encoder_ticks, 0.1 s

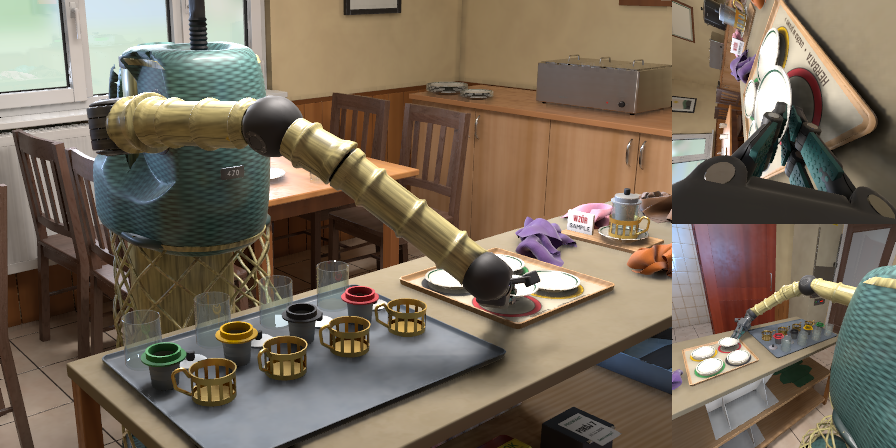R joints 100 -12 29 50 35 -73 -31, 802 301 50, -50 72 -47, 27 -39 -88, 6. Torso joints 619. Base. Camera 1912 -858 669, -79 54 -29, 56 83 -1
3188,1913,2374,2617,2444,1216,1701,6,619,0,0,2048

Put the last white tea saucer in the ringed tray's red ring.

3175,1912,2373,2608,2442,1218,1696,0,619,0,0,2048
